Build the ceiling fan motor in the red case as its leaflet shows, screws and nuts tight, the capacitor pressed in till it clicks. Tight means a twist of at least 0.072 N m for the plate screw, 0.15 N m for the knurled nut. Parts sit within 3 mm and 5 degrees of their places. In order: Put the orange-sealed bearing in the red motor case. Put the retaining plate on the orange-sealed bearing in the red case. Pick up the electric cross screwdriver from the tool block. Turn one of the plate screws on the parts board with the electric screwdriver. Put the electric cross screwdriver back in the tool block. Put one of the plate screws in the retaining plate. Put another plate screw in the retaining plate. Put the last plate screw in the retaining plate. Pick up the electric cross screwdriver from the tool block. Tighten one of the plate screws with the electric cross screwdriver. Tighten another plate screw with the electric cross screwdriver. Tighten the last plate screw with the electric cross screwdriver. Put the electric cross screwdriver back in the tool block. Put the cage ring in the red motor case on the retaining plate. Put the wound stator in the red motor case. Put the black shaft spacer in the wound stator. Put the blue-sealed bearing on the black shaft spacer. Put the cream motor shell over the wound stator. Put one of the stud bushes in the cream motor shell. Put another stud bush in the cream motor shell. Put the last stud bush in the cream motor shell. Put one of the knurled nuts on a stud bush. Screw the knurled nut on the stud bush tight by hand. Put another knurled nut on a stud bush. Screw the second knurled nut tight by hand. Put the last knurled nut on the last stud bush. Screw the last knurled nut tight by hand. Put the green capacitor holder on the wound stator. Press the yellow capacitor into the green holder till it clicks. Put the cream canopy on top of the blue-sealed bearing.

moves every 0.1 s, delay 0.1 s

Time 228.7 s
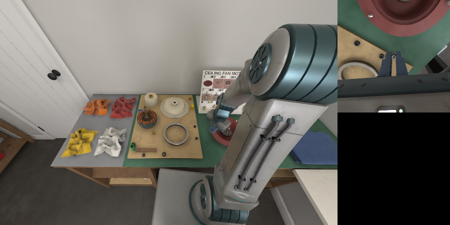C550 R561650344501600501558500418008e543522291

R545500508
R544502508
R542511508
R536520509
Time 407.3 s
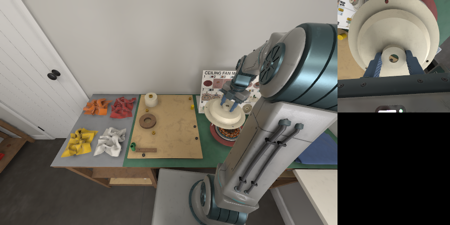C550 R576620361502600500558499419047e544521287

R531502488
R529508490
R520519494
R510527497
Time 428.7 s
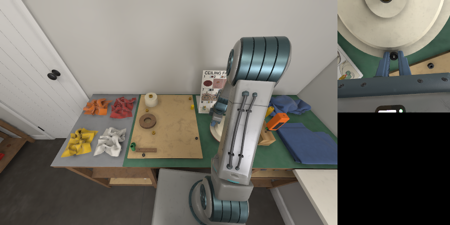C550 R568661362502600499463500407016e543533314

R500502500
R500502500
hold
R500501500
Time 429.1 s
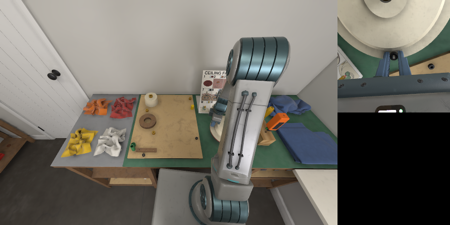C550 R568662362502600499463499407016e543534314

R500502500
R500502500
R500502500
R500502500
hold
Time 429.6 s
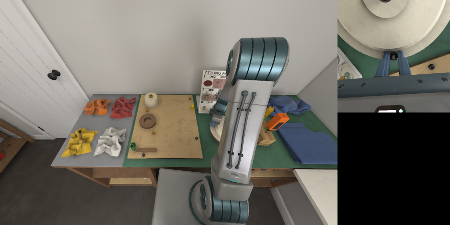C550 R568662363502600499463500407016e543534315

R500503500
hold
R500502500
hold
hold
R500500500
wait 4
R500500500500500500515
R500500500500500500510
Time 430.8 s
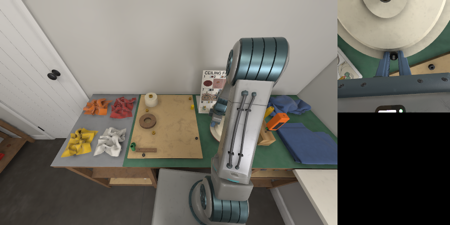C550 R568662362502600499463500407016e543534315

hold
hold
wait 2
R500498501
R500495501
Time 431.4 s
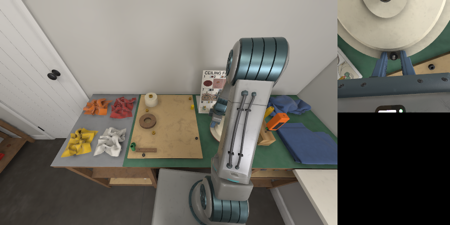C550 R568662362502600499463499407026e543534315

R500490500
R499486500
R498483500
R497482500500499500500
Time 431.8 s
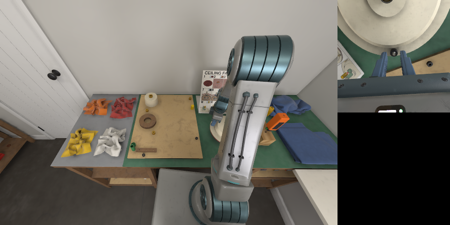C550 R568658363502600499463500407026e542532312

R493485496500496500500
R489489492500492500500
R485496488500487500500
R484501487500484500504
